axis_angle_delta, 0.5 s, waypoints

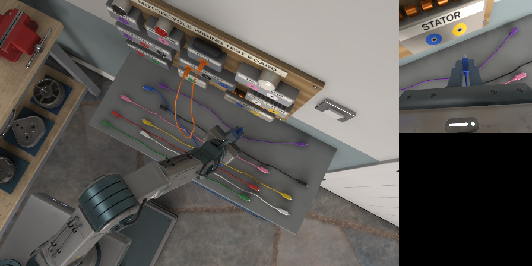R 629 -281 110, 70 -28 -66, -36 -93 1, 11. Base. Camera 398 -256 1335, 14 7 -99, 45 -89 0

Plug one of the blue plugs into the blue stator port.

position: 2.8 3.3 0.7; rotation: 0.03 0.00 1.00 18.9; gripper: 0.0
base: 0.0 0.0 0.0
